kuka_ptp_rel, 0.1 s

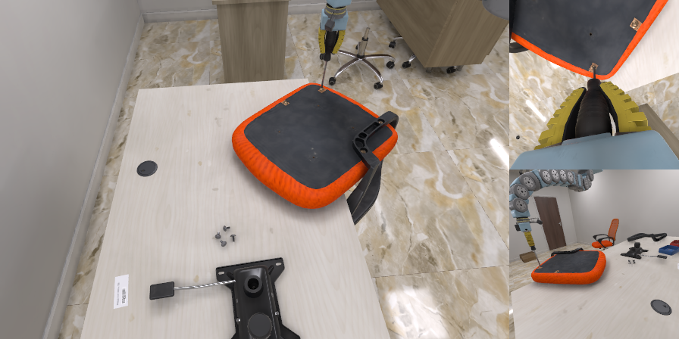R joints -1 31 5 -6 -1 -22 22, 796 -67 246, 0 -1 -100, 50 87 -1, 18. Torso joints 428. Base. Camera -20 592 854, 57 -25 -78, -43 -90 -2

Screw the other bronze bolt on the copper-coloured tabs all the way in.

PTP_REL {A1 2.92, A2 -0.01, A3 -2.03, A4 0.00, A5 0.38, A6 -0.01, A7 -11.33}
GRIP(4.3)
